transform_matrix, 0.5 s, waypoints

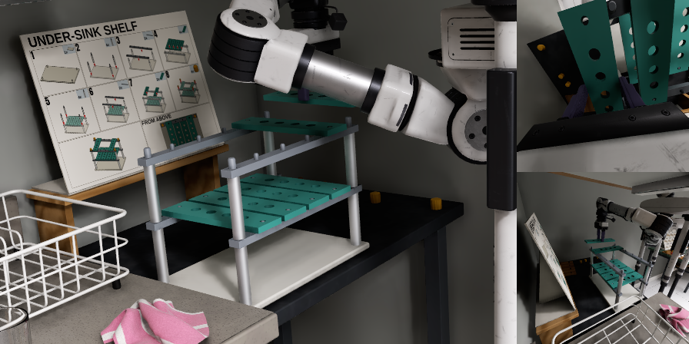R 639 -135 1149, 1 -1 -100, 6 100 -1, 57. Base. Camera -320 1098 1406, 65 -72 -25, -75 -65 -9
matrix: -0.998 0.060 0.005 0.639 0.060 0.998 -0.007 -0.135 -0.006 -0.007 -1.000 1.149; gripper: 0.057
base: 0.000 0.000 0.000

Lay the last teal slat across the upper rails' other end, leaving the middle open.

matrix: -1.000 0.022 0.005 0.633 0.022 1.000 -0.001 0.057 -0.005 0.000 -1.000 1.151; gripper: 0.047
